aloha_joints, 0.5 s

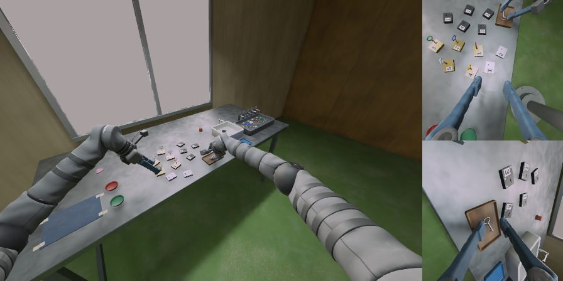R joints 72 8 -79 45 -135 54 -96, 819 -42 42, 58 22 -79, 64 47 60, 35. L joints 52 45 -38 97 -141 104 -48, 617 246 145, 30 -36 -88, -77 -63 -1, 54. Camera 109 -4 626, 83 -4 -55, -5 -100 0
[0.901, 0.786, -0.665, 1.687, -2.457, 1.820, -0.842, 0.43, 1.258, 0.148, -1.386, 0.782, -2.358, 0.942, -1.674, 0.28]

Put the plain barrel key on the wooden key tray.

[0.901, 0.787, -0.665, 1.687, -2.457, 1.821, -0.842, 0.43, 1.364, 0.386, -1.440, 1.258, -2.447, 1.157, -1.493, 0.48]
